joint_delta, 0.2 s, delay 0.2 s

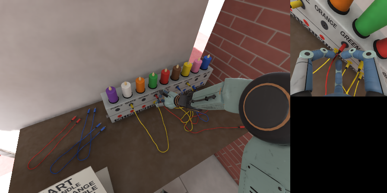R joints -26 34 107 -80 -31 130, 472 397 133, 23 73 -65, 96 -29 1, 18, tips 0 -18 132, 14 8 132, -14 9 132. Torso joints 270. Base. Head 30 51. Camera 38 248 714, 54 32 -78, 51 -86 0

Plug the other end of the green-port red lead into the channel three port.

R548433582557497459505t500499500i502501501m497501501 B500500500
